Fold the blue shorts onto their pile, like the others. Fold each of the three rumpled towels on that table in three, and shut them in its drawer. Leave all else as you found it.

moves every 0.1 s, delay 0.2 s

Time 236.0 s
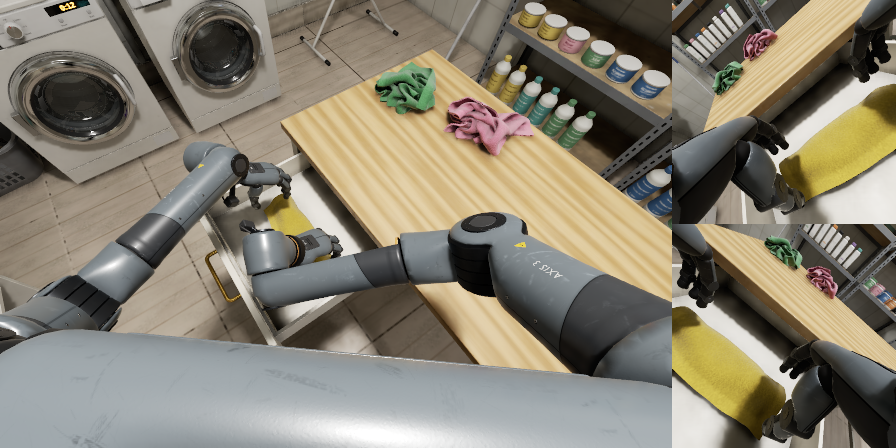C562 R487679320496600498580504560068t517505624i527588625m506590624r484588621e551598288 L459677362496600497414495448063t517491624i527414625m506409625r484411621e413609270 E505562

R499503499t500504500i500495500m500495500r500495500 L499503499t500495500i500504500m500505500r500505500
R499503499499500501500t500504500i500495500m500495500r500495500 L499503499499500501500i500505500m500505500
R498503499499500502500t500504500i500495500m500495500r500495500 L500503499498500502500t500496500i500505500m500505500r500505500
R499503499499500502500t500506500i500495500m500495500r500495500 L500503500t500496500i500505500m500505500r500505500
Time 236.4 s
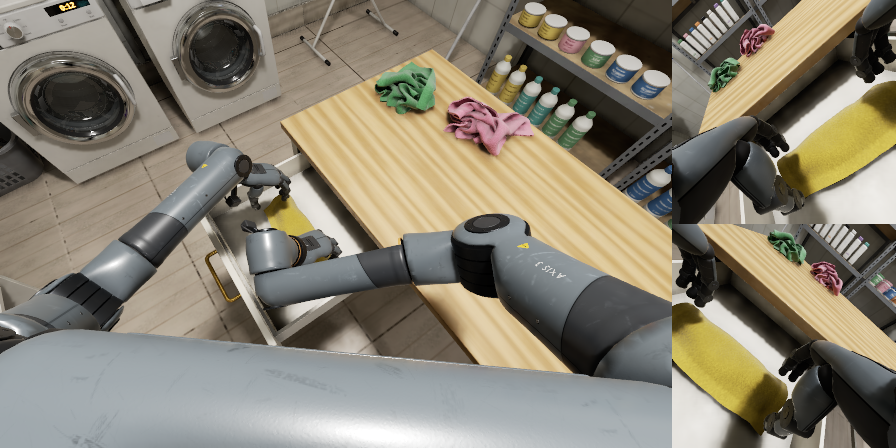C562 R486680320493600495579508561056t517510624i527581625m506583625r484581621e551598288 L458678362493600496415492449056t517490624i527419625m506416625r484417621e413608271 E505562

R499503499499500502500t500504500i500495500m500495500r500495500 L499503500499500502500t500496500i500505500m500505500r500505500
R499503499499500502500t500506500i500495500m500495500r500495500 L499504500t500494500i499505500m500505500r500505500
R499504499499500502500i500495500m500495500r500495500 L499504499499500502500t500496500i500505500m500505500r501506500
R499504499499500502500t500506500i500495500m500495500r500495500 L499504499499500502500t500494500i499506500m500505500r501506500
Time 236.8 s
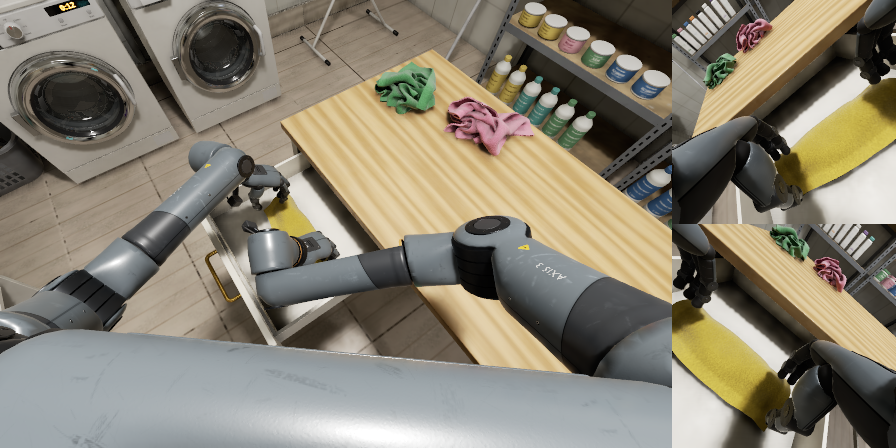C562 R486681319491599494579511560046t517515624i526576625m506578625r485576621e552599288 L458679362491599494415489449047t517486624i526424625m506421625r485422621e414608272 E505562

R499504499498500502500i500495500m500495500r500495500 L500504499498500502500m500505500r501506500
R499505499498500503500t500507500i499495500m500495500r500495500 L500505499498500503500t499494500i499506500m500505500r501506500
R498505499498500503500t500505500i500495500m500495500r500495500 L500505500498500503500m500505500r501506500
R498506499498500503500t500507500i499495500m500495500r500495500 L500506500498500503500t500494500i499506500m500505500r501506499
